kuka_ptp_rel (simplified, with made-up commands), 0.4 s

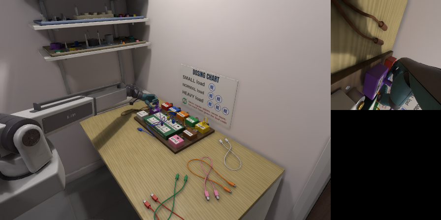R joints -27 77 291 -64 -69 12, 832 186 58, 3 -89 -46, 98 13 -18, 9, tips 17 29 104, 17 71 106, 7 35 81, -8 31 78, -18 32 69. Torso joints 702. Base. Camera 76 -697 693, 60 63 -49, 71 -70 -3

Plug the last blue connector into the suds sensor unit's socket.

PTP_REL {A1 -1.79, A2 1.77, A3 0.5, A4 0.65, A5 -2.35, A6 -0.85}
GRIP(7.8)
SET_index({index_x 0.9, index_y -4.9, index_z -0.2})
SET_middle({middle_x 0.1, middle_y 0.8, middle_z 2.4})
